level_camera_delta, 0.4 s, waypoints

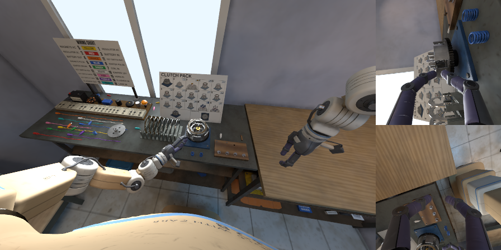R 367 447 219, 0 100 0, -51 0 -86, 27, tips 0 -22 146, 0 22 146. L -14 562 381, 69 5 72, -8 100 0, 8, tips 0 14 146, 0 -11 146. Base. Head 8 49. Camera 1440, 0 76 65, 100 0 0

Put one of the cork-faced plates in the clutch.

R501500500500500500501t500501500i500500500 L480468497498513575499t500499500i500498501 B500500500 E499500
